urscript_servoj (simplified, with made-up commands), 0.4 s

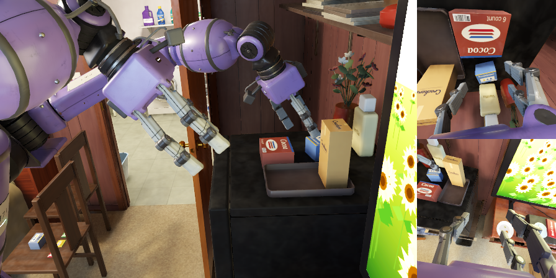R joints 148 81 -88 116 90 -86 -108, 571 -160 1354, 64 -7 -76, -11 -99 0, 80. L joints 131 48 -93 57 93 -74 46, 818 121 1244, 49 7 -87, -13 99 0, 91. Torso joints 470. Camera 576 -625 1565, 0 91 -41, 100 -4 -9
right: servoj([2.5914, 1.4189, -1.5299, 2.0332, 1.5725, -1.5072, -1.8812])
right: rq_move(96)
left: servoj([2.2849, 0.8385, -1.6263, 1.0003, 1.6202, -1.2937, 0.7983])
left: rq_move(75)
set_torso([0.470])

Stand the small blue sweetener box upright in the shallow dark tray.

right: servoj([2.5901, 1.4179, -1.5303, 2.0312, 1.5720, -1.5060, -1.8824])
left: servoj([2.2411, 0.8082, -1.6213, 0.9493, 1.6030, -1.2583, 0.7784])
